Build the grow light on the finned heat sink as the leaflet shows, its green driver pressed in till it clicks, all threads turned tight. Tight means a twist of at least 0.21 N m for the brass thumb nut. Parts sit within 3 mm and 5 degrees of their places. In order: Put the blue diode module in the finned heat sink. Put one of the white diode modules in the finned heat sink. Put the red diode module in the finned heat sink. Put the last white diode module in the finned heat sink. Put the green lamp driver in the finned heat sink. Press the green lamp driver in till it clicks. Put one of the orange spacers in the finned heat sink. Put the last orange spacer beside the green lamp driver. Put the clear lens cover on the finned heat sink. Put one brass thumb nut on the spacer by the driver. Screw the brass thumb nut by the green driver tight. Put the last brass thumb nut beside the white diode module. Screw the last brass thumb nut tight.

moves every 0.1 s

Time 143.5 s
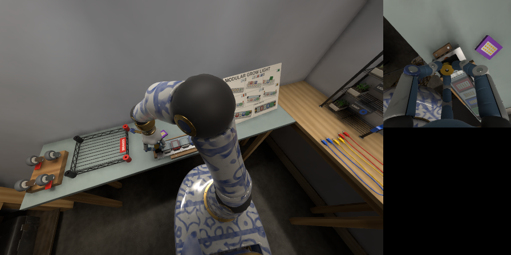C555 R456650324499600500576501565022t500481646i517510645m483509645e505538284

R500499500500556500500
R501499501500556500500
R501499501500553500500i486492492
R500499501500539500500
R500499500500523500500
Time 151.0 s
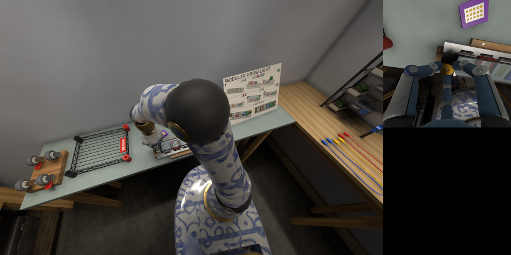C555 R456651324500600500599500488022t500481646i517510646m484509646e503538281

R501499501500523500500
R501499501500510500500
Rt500509497i491495496m509493496
Rt500510496i489494495m511493494
Rt500511495i488493494m513492493
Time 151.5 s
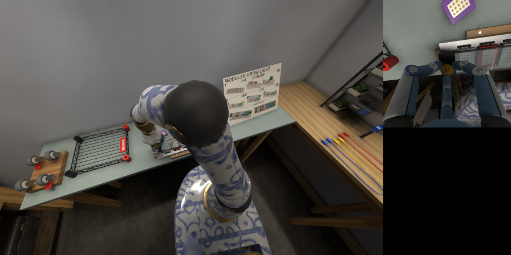C555 R456651324500600499594500467022t500481646i516510646m484509646e502538281

R500499500501498500500t500509496i490494495m511493495
R500499500501495500500t500503499i497498499m504498499
R500499501500490500500t500499500i501500500m499500500
R500499501500481500500t500498500i501500500m499501500
R500500500500470500500t500498500i502500500m499501500
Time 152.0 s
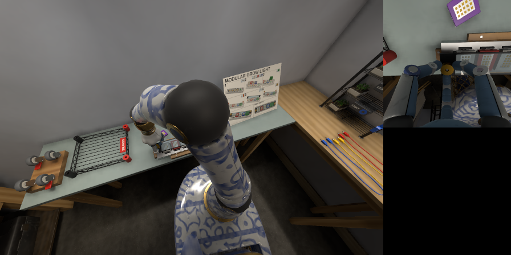C555 R456650324500600500598500481026t500479647i517511646m481509647e503538281

R501500500500458499500t500497500i502501500m499502500
R501500500500450499500t500496500i504501499m498502499
R500500500500447500500i502501500m497502500
R500500500500446500500i502501500m497502500
R500500500500445500500t500499500i501501501
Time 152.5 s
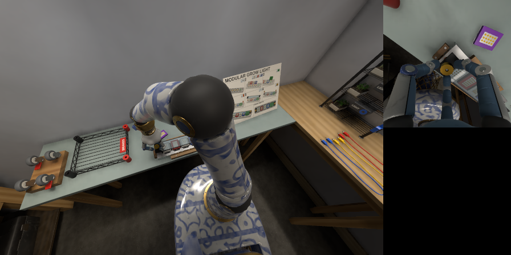C555 R456650324500600500578500563033t500475647i521512646m479512647e505538284

R500499500500445500500i501501501e502500503
R500499500500446500500
R500500499500446499500i501500500
R500500500500445499500
R500500500499445500500
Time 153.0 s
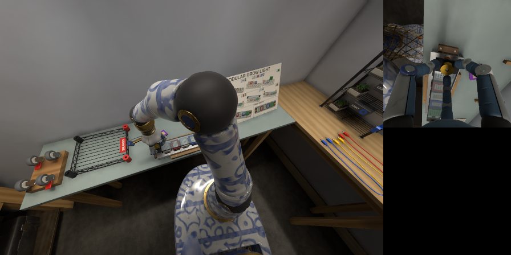C555 R456650324500600500489500599035t500474647i522513647m478513647e507538286

R500500500500445500500
R500500500500446500500
R500499500500446500500
R500500500500446500500
R500500500500445500500
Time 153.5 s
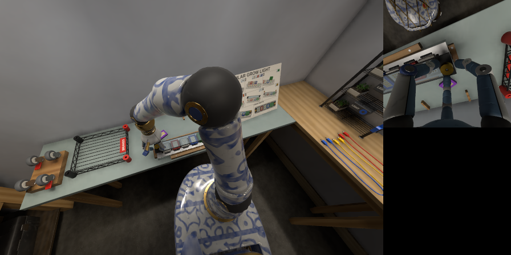C555 R455650324500600500411500545035t500474647i522513647m478513647e509538289

R500500500500445500500
R500499500500446500500
R500499500501446500500
R500500500501446500500
R500500500500445500500
